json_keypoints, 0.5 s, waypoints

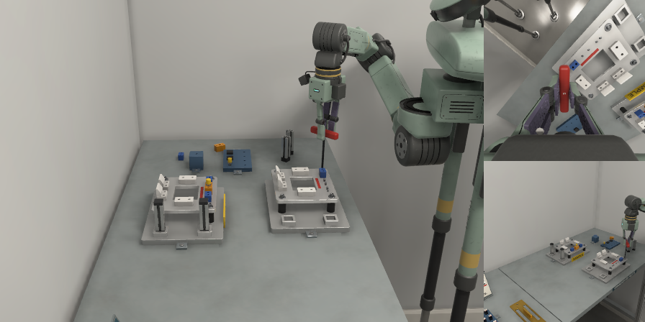R 475 7 164, 0 0 -100, 63 78 0, 14. Base. Camera 527 1350 669, 11 -91 -40, -99 -12 -1
{"arm": {"points": [474.8, 6.9, 284.1, 464.2, -6.7, 164.1, 485.8, 20.0, 164.1]}, "base": [0.0, 0.0, 0.000]}

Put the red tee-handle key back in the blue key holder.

{"arm": {"points": [482.9, 4.4, 296.3, 477.4, -3.8, 176.2, 489.8, 12.0, 176.3]}, "base": [0.0, 0.2, 0.000]}
